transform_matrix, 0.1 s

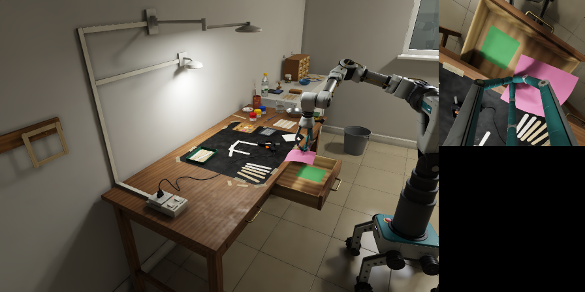R 616 -28 852, -2 -4 -100, 32 94 -4, 0, tips 0 -3 200, 4 4 200, -7 5 200. Base. Camera 713 1459 1612, 23 -86 -45, -97 -24 -4
matrix: -0.946 0.324 -0.018 0.616 0.325 0.945 -0.039 -0.028 0.004 -0.043 -0.999 0.852; gripper: 0.000; thumb: 0.000 -0.003 0.200; index: 0.004 0.004 0.200; middle: -0.007 0.005 0.200
base: 0.000 0.000 0.000

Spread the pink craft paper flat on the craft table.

matrix: -0.946 0.324 -0.019 0.616 0.325 0.945 -0.040 -0.028 0.004 -0.044 -0.999 0.851; gripper: 0.010; thumb: 0.000 0.012 0.195; index: -0.012 -0.006 0.192; middle: 0.008 -0.004 0.193
base: 0.011 0.011 0.000
